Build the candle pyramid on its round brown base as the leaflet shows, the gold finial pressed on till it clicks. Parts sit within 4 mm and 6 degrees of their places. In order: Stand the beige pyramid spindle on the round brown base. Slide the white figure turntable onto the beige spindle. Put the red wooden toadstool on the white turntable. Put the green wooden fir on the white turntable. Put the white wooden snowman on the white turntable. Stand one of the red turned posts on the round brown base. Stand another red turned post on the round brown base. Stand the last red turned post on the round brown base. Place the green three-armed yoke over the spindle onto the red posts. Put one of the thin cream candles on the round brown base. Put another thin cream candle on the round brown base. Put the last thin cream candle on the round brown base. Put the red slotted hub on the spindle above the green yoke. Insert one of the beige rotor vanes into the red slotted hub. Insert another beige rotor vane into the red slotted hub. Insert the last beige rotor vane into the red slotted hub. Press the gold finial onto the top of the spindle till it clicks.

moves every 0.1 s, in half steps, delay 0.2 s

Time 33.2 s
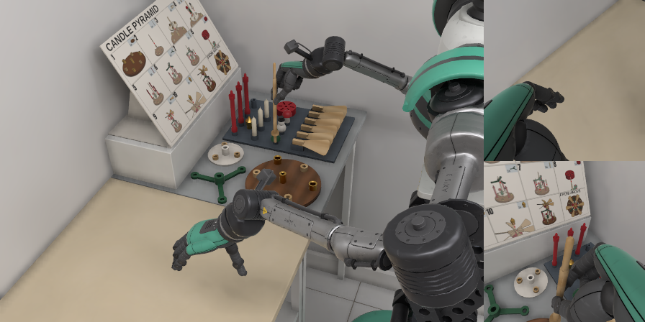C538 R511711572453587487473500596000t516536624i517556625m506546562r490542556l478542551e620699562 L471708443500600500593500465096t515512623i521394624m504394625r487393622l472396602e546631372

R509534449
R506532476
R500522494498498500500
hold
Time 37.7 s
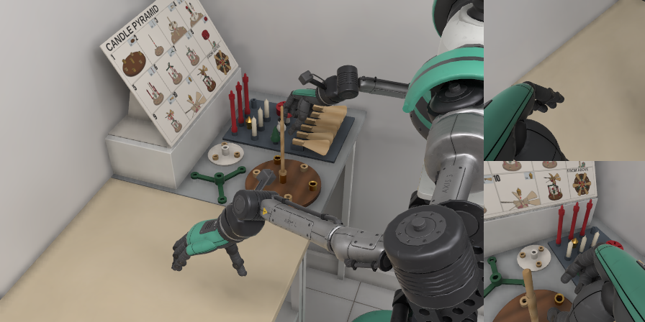C538 R515725575455588484466499594022t515521624i515573625m506544572r490540566l479539559e630697565 L471708442500600500593500465096t515512623i521394624m504394625r487393622l472396602e546631372

R429558577498482500500
R416556565500482500500
R408558552500484500500
R401556540500484502500
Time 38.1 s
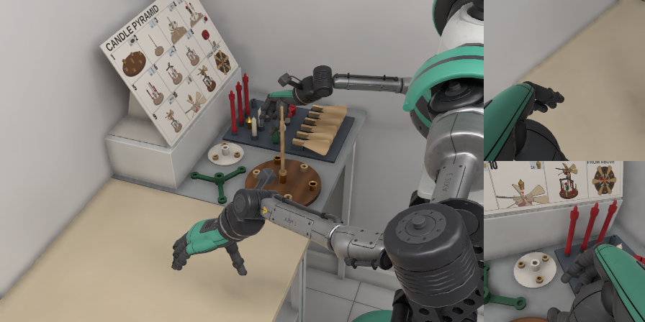C538 R499738592458588477453501588023t515521624i515573625m506544574r490540566l479539559e617695575 L471708443500600500593500465096t515512623i521394624m504394625r487393622l472396602e546630372

R402552532500486502500
R414544524500488500500
R433536520500490500500
R461530511502494502500
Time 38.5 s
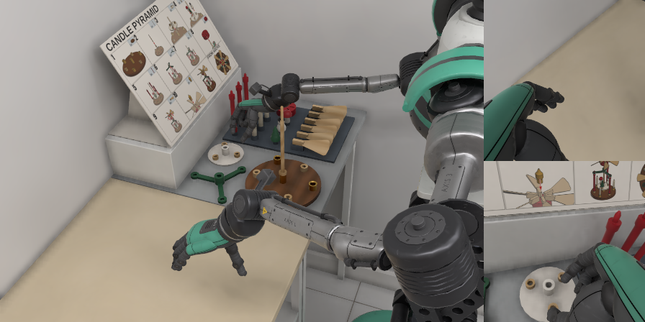C538 R479749598461588471444502583023t515521624i515573625m506544574r490540566l479539559e594690576 L471708443500600500593500465096t515512623i521394624m504394625r487393622l472396602e546630372

R486524503
R498514500
hold
hold
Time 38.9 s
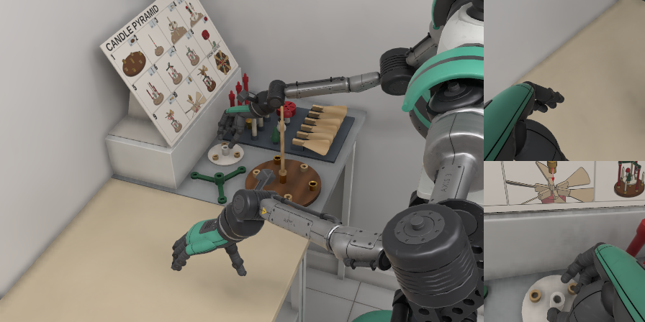C538 R474754600461587471441501581023t515521624i515573625m506544574r490540566l479539559e587687575 L471708443500600500593500465096t515512623i521394624m504394625r487393622l472396602e546630373

hold
R496510498
R494518498500498500500
R496520498
R500520500t500502500i500498500
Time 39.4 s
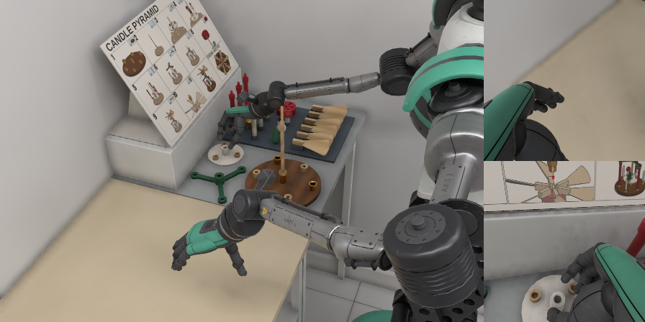C538 R474756599461587471441501581023t515521624i515573625m506544574r490540566l479539559e585687574 L471708443500600500594500465096t515512623i521394624m504394625r487393622l472396602e546630372

R500512502t500504500i500496500
R500506500
R500506500t500503500i500496500
R500506500t500503500i500496500
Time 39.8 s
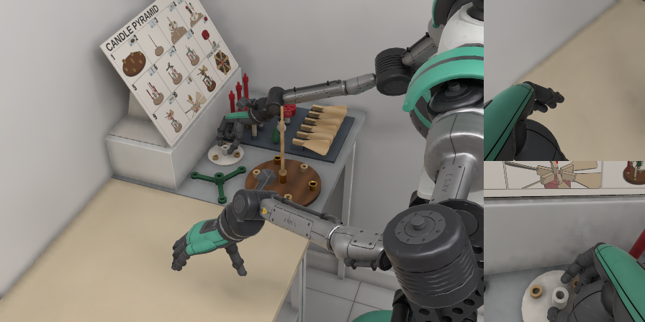C538 R473759599461587470441501580019t516523624i515571625m506544574r490540566l479539559e583686573 L471708443500600500593500465096t515512623i521394624m504394625r487393622l472396602e546630372

Ri500496500
Rt500503500i500496500
Ri500496500
Rt499503500i500496500
